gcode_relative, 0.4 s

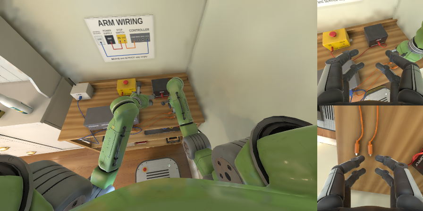R 478 -175 60, 2 -10 -100, 97 25 -1, 23, tips 18 -20 146, 18 19 147, -18 19 146, -18 -19 147. L 471 15 245, 70 -26 -67, -35 -94 0, 63, tips 18 43 147, 18 -35 148, -18 -22 147, -18 22 147. Base. Camera 101 -10 728, 53 -7 -85, -14 -99 0

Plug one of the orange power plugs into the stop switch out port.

T1 G91 G1 X0.0 Y0.0 Z0.0 A0.0 B0.0 C0.0 S22.9
T2 G91 G1 X0.0 Y0.0 Z0.0 A0.0 B0.0 C0.0 S72.1
T2 M100 (index) 0.0 -5.6 -1.0
